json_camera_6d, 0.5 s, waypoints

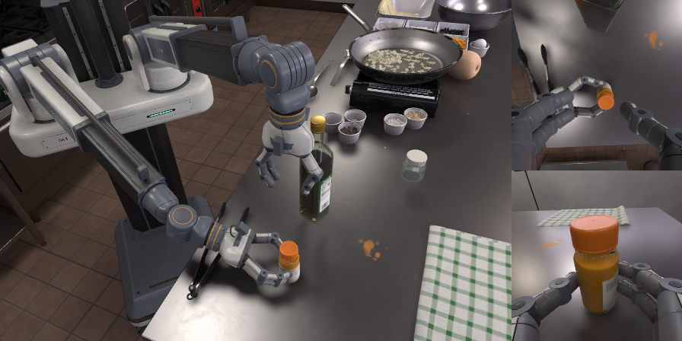R 67 202 840, 94 35 -4, -28 67 -69, 35, tips 0 -26 145, 12 27 146, -12 27 146. L 64 24 752, 7 73 68, 86 29 -41, 51, tips 0 35 145, 12 -33 146, -12 -33 146. Camera 1664, -7 -73 -68
{"right": {"position": [0.067, 0.202, 0.840], "rotation": [0.215, -0.655, -0.724, -0.281, 0.669, -0.688], "gripper": 0.035, "thumb": [0.000, -0.026, 0.145], "index": [0.012, 0.027, 0.146], "middle": [-0.012, 0.027, 0.146]}, "left": {"position": [0.064, 0.024, 0.752], "rotation": [0.501, -0.613, 0.611, 0.862, 0.295, -0.412], "gripper": 0.051, "thumb": [0.000, 0.035, 0.145], "index": [0.012, -0.033, 0.146], "middle": [-0.012, -0.033, 0.146]}}

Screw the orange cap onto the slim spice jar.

{"right": {"position": [0.067, 0.205, 0.840], "rotation": [0.215, -0.655, -0.724, -0.277, 0.670, -0.689], "gripper": 0.020, "thumb": [0.000, 0.003, 0.132], "index": [0.012, 0.005, 0.139], "middle": [-0.012, 0.005, 0.139]}, "left": {"position": [0.068, -0.019, 0.730], "rotation": [0.485, -0.617, 0.620, 0.872, 0.284, -0.400], "gripper": 0.050, "thumb": [0.000, 0.034, 0.146], "index": [0.012, -0.033, 0.147], "middle": [-0.012, -0.033, 0.146]}}
